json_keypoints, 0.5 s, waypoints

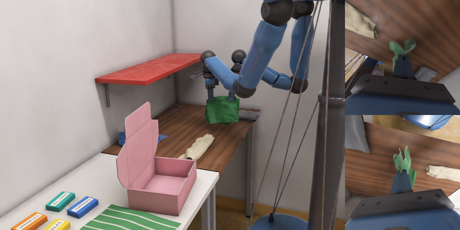R 384 -125 180, 18 2 -98, -46 89 -6, 3. L 476 -74 180, -2 -8 -100, 46 -89 6, 4. Base. Camera -228 1458 642, 50 -81 -31, -86 -51 -5
{"right": {"points": [362.8, -126.9, 298.0, 389.3, -134.8, 180.6, 378.7, -114.2, 179.1]}, "left": {"points": [478.9, -63.7, 299.8, 481.9, -84.2, 181.0, 471.0, -63.1, 179.5]}, "base": [0.0, 0.0, 0.000]}

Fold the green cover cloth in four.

{"right": {"points": [371.5, -103.9, 298.6, 403.6, -108.2, 182.6, 389.7, -94.0, 179.9]}, "left": {"points": [466.2, -9.1, 299.8, 478.7, -32.8, 182.4, 464.7, -18.6, 179.8]}, "base": [0.1, 0.3, 0.000]}
